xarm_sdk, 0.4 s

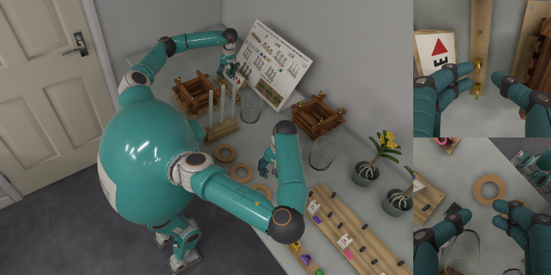R 305 -313 206, -1 -1 -100, -70 71 0, 25, tips 0 -22 146, 12 21 147, -12 20 146. L 550 325 99, -2 1 -100, -100 -1 2, 22, tips 0 20 145, 12 -19 147, -12 -19 147. Base. Camera -232 -705 1178, 34 53 -78, 85 -53 1
right.set_servo_cartesian([305.3, -313.0, 205.8, -179.8, -0.7, -135.4])
right.set_gripper_position(172)
right.move_thumb(0.0, -21.9, 145.7)
right.move_index(11.5, 21.0, 146.7)
right.move_middle(-11.5, 20.4, 146.2)
left.set_servo_cartesian([550.1, 324.7, 98.6, 179.0, 0.3, -89.2])
left.set_gripper_position(151)
left.move_thumb(0.0, 20.0, 145.2)
left.move_index(11.5, -19.3, 146.5)
left.move_middle(-11.5, -19.5, 146.8)
base.move(0.0, 0.0, 0.0)

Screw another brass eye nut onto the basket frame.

right.set_servo_cartesian([305.0, -312.7, 206.0, -179.8, -0.7, -135.5])
right.set_gripper_position(170)
right.move_thumb(0.0, -21.3, 145.7)
right.move_index(11.5, 20.5, 146.6)
right.move_middle(-11.5, 20.5, 146.2)
left.set_servo_cartesian([552.8, 325.3, 70.0, 179.5, 0.5, -90.1])
left.set_gripper_position(154)
left.move_thumb(0.0, 20.3, 145.3)
left.move_index(11.5, -19.1, 147.0)
left.move_middle(-11.5, -19.8, 146.9)
